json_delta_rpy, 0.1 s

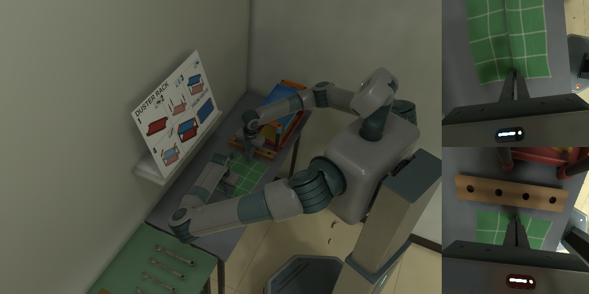R 601 -49 14, 1 0 -100, -94 -33 0, 3. L 530 154 16, 9 -25 -96, -94 -34 0, 8. Base. Camera -320 914 1474, 53 -45 -72, -66 -75 -1

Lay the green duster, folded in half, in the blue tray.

{"right": {"position": {"x": 0.2, "y": 0.0, "z": 7.8}, "grip": 0.03}, "left": {"position": {"x": 0.2, "y": 0.0, "z": 7.8}, "grip": 0.07}}
